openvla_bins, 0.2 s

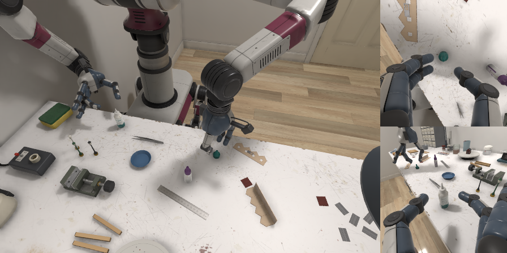R -285 -89 756, 63 69 -35, -77 49 -42, 54, tips 0 -37 145, 23 101 130, 0 35 146, -23 101 130. L 74 52 662, 2 67 75, -59 61 -53, 37, tips 0 28 145, 23 -26 146, 0 -26 147, -23 -103 129. Camera 588, -1 -67 -75

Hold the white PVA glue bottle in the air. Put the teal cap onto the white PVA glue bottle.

130 133 130 128 128 128 95 128 133 128 128 128 128 128 124 128 128 128 128 129 131 132 128 128 128 68 128 126 128 128 129 128 128 129 128 128 129 129
